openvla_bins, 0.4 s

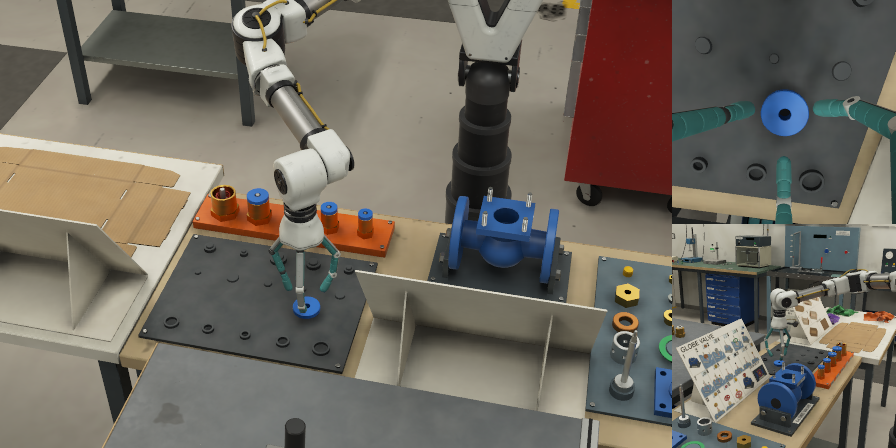R -60 136 1998, 2 76 65, 83 35 -44, 64, tips 0 -38 199, 34 19 199, -33 19 199. Base. Camera 1445, -2 -76 -65

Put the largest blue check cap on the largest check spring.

128 140 140 128 128 128 93 128 128 128 128 128 128 128 128 128 128 128 128
